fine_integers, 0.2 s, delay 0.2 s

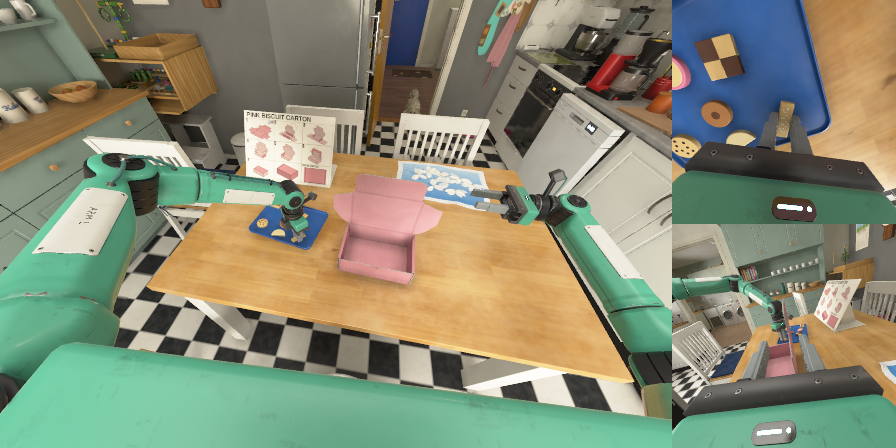R 631 -333 266, 13 99 0, 99 -13 -6, 45. L 638 208 17, 0 1 -100, -73 -68 -1, 19. Base. Head 6 49. Camera 134 7 685, 65 7 -75, 11 -99 0
63145,-33299,26579,-13338,-10977,-12580,4470,63805,20772,1721,-28759,12467,51,1850,0,0,0,1083,8484

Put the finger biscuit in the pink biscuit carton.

63151,-33309,26577,-13338,-10980,-12580,4470,63802,20733,3532,-28759,12466,44,1550,3,2,1,1064,8475
